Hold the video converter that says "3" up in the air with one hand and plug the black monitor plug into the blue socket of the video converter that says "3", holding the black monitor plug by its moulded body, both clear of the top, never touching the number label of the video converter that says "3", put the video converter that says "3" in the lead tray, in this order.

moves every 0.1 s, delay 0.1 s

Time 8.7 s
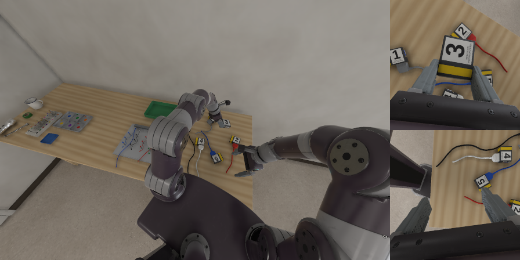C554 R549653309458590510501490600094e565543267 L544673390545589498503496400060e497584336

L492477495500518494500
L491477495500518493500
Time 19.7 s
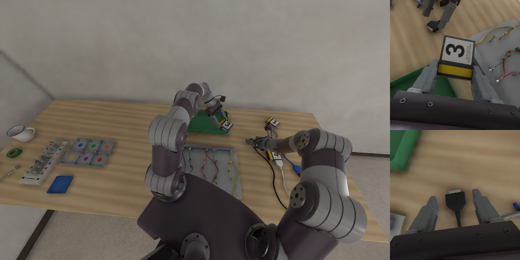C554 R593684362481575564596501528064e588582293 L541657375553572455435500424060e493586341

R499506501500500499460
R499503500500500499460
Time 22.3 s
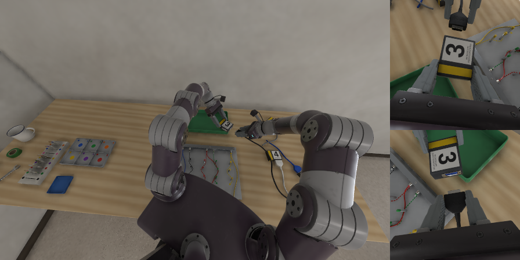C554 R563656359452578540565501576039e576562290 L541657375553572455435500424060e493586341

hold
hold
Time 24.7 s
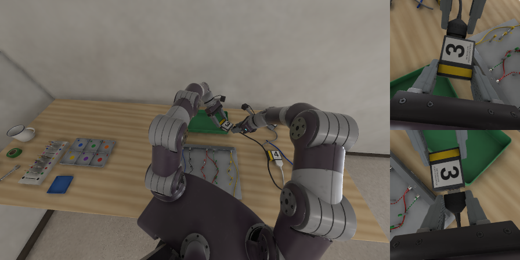C554 R558654363461585535566499575039e570560291 L541657375553571455435500424060e493586341

R497499501500500501500
R496499502501500501500
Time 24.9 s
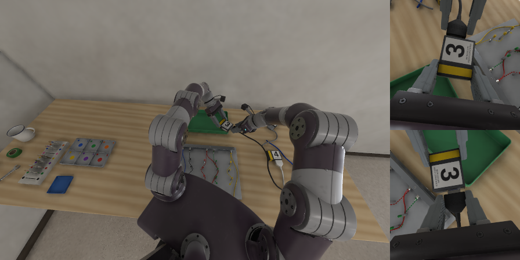C554 R558654364461585535566499575039e569560292 L541657375553572455435500424060e493586341

R495500503
R495499503501499501500
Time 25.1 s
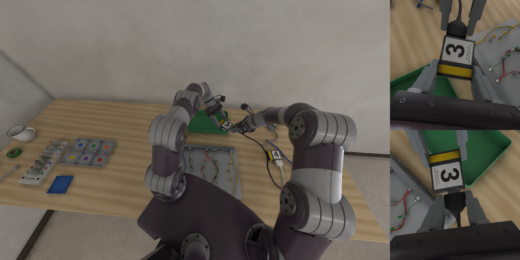C554 R557654364461585535566499575039e569561292 L541657375553572455435500424060e493586341

R495499503501499502500
R494499504
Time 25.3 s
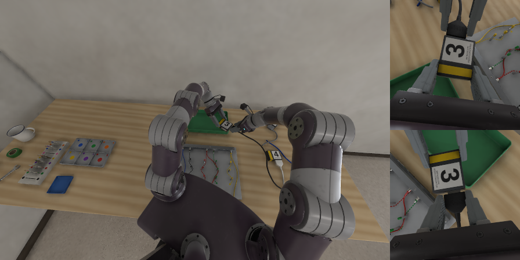C554 R557654365461585535566499575039e569561292 L541657376553572455435500424060e493586341

R493500504502500502500
R493499504
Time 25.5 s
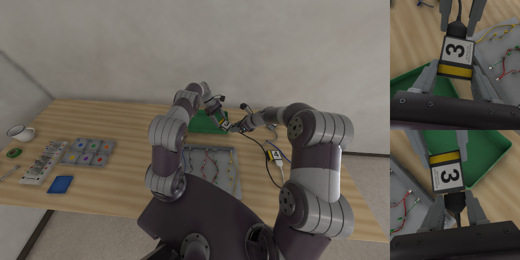C554 R556654365460585535566499575039e569561292 L540657376552573456435500424060e493585341

hold
R495499503
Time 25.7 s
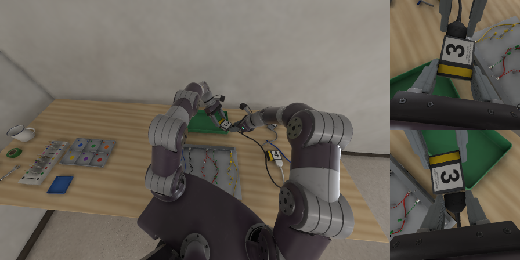C554 R556654366460585536566499575039e569561292 L540657376552573456435500424060e493585341

hold
hold
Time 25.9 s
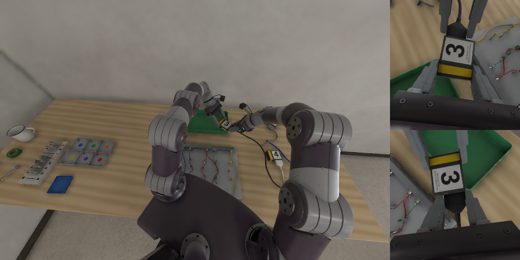C554 R556654366460584536566499575039e569561293 L540657376552573456435500424060e493585341

R498499500
R501499498500500500500
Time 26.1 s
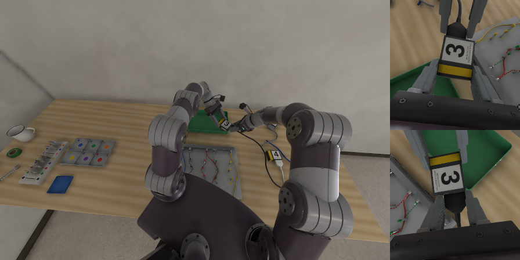C554 R556654366460584536566499575039e569561292 L540657376552573456435500424060e493585341

R502498496499500499500
R503499496499500499500
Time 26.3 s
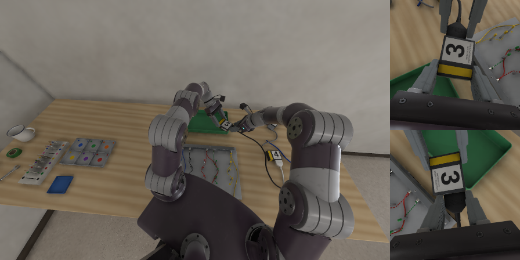C554 R556654365461585535566499575039e569561292 L541657375553572455435500424060e493586341

R503499496
hold
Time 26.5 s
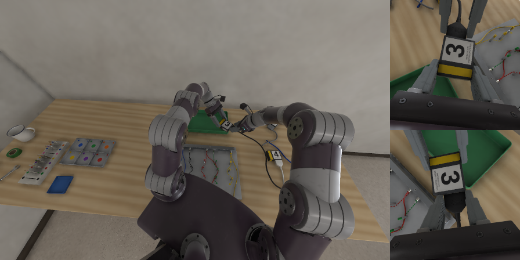C554 R557654365461585535566499575039e569561292 L541657375553571455435500424060e494586341

R502499497499500499500
hold
